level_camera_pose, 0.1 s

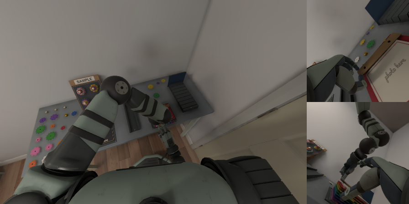R 29 603 201, -48 36 80, -7 -92 38, 81, tips 13 -11 103, 20 89 104, 5 90 105, -8 33 55. L -20 632 333, -6 99 16, 32 17 -93, 8, tips 14 -24 90, 15 -53 91, 5 -37 56, -9 -34 50. Base. Head -6 57. Camera 685, 0 84 54, 100 0 0
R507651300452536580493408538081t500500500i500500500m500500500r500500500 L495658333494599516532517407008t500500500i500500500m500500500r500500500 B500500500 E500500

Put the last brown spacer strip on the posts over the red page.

Ri499500501 L495656333500600505533505406000t501498499i501504498m500500499r500500499
